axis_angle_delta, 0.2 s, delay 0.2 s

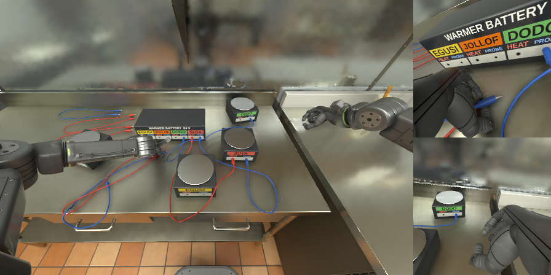R 561 -357 210, 21 51 -84, 94 -34 3, 8, tips 15 24 90, 15 54 92, 6 36 62, -8 34 55, -18 33 50. L 583 212 8, 12 -27 -96, -83 -55 5, 10, tips 14 -24 91, 15 -55 91, 5 -37 63, -8 -34 55, -18 -33 50. Base. Head 0 45. Camera 136 -1 564, 71 0 -71, 0 -100 0

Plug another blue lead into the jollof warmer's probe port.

right position: 0.0 0.0 0.0; gripper: 0.9; thumb: 0.0 0.0 0.0; index: -0.1 0.0 0.0; middle: 0.0 0.0 0.0; ring: 0.0 0.0 0.0; little: 0.0 0.0 -0.1
left position: 0.0 0.0 -0.8; rotation: -0.48 -0.82 -0.32 0.2; gripper: 1.0; thumb: 0.0 0.0 -0.1; index: 0.0 0.0 0.0; middle: 0.0 0.0 -0.1; ring: 0.0 0.0 0.0; little: 0.0 0.0 0.0
base: 0.0 0.0 0.0
head: -0.1 0.0
